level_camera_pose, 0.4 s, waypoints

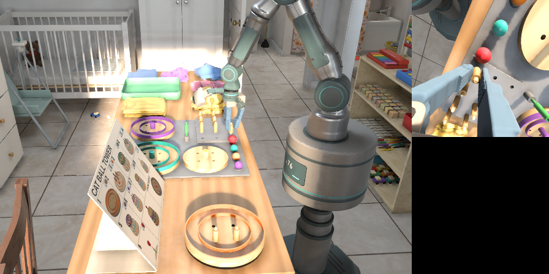R 108 751 1496, 0 100 0, -95 0 -30, 16. Base. Camera 823, 0 47 88, 100 -1 0
R527688624500600500405500470016 B500500500

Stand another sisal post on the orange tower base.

R524679604500600500405500469011
